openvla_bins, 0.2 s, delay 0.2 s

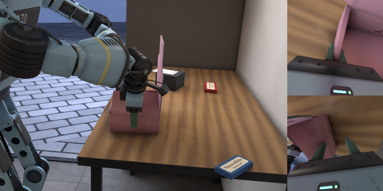R -29 64 1047, -4 73 68, -4 68 -73, 63. L -31 27 1353, 44 85 29, 2 32 -95, 9. Base. Camera 480, 5 -95 -32

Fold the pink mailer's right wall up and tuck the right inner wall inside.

128 127 151 126 128 127 124 128 128 128 128 128 128 17 128 128 128
